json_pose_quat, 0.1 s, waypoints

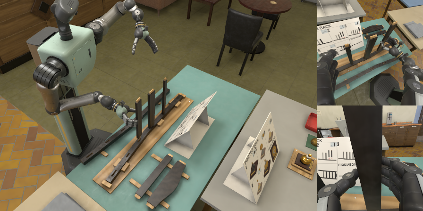R 501 -89 250, 97 -17 -16, -17 -99 2, 39, tips 0 -29 144, 23 27 146, 0 27 146, -23 28 146. L 422 234 526, 42 -60 -68, -74 -66 13, 126, tips 0 76 145, 23 -74 147, 0 -74 147, -23 -74 147. Base. Camera 914 -978 1375, -21 67 -71, 94 33 3
{"right": {"position": [0.501, -0.089, 0.250], "rotation": [0.062, 0.759, -0.060, 0.645], "gripper": 0.039, "thumb": [0.000, -0.029, 0.144], "index": [0.023, 0.027, 0.146], "middle": [0.000, 0.027, 0.146], "ring": [-0.023, 0.028, 0.146]}, "left": {"position": [0.422, 0.234, 0.526], "rotation": [0.216, 0.846, -0.349, 0.340], "gripper": 0.126, "thumb": [0.000, 0.076, 0.145], "index": [0.023, -0.074, 0.147], "middle": [0.000, -0.074, 0.147], "ring": [-0.023, -0.074, 0.147]}, "base": [0.000, 0.000, 0.000]}

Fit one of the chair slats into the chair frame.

{"right": {"position": [0.499, -0.090, 0.239], "rotation": [0.058, 0.759, -0.064, 0.645], "gripper": 0.024, "thumb": [0.000, 0.001, 0.132], "index": [0.023, 0.010, 0.141], "middle": [0.000, 0.010, 0.141], "ring": [-0.023, 0.010, 0.141]}, "left": {"position": [0.422, 0.233, 0.527], "rotation": [0.215, 0.846, -0.350, 0.340]}, "base": [0.001, -0.001, 0.001]}
